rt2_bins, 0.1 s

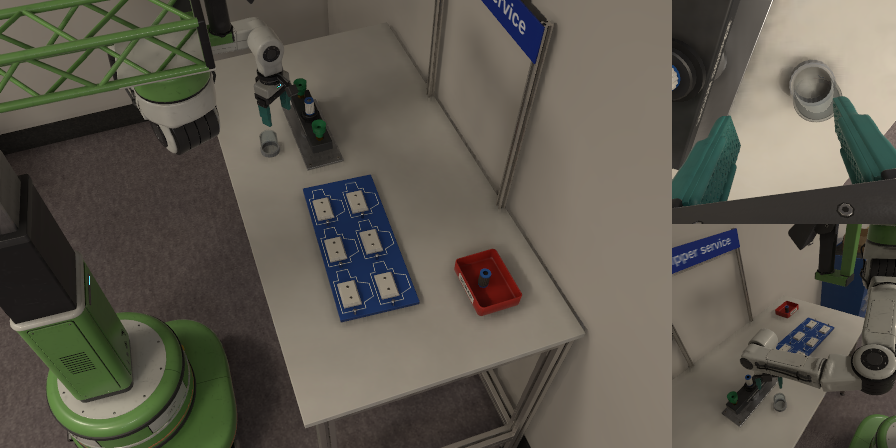R 553 377 132, 1 0 -100, -79 -62 -1, 72. Base. Camera 395 -985 1348, 14 60 -79, 96 -27 -4

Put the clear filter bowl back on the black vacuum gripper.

0 121 126 120 128 128 128 60 128 128 128
